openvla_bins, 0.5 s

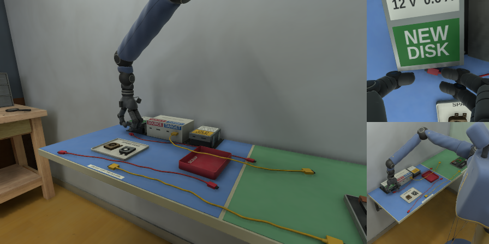R -291 34 992, -4 96 28, 78 21 -59, 48, tips 0 -36 159, 15 34 160, -15 34 160. Base. Camera 332, 2 -97 -26

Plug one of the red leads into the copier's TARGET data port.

129 140 129 128 127 128 81 128 128 128 128 128 128 128 128 128 128 128 128
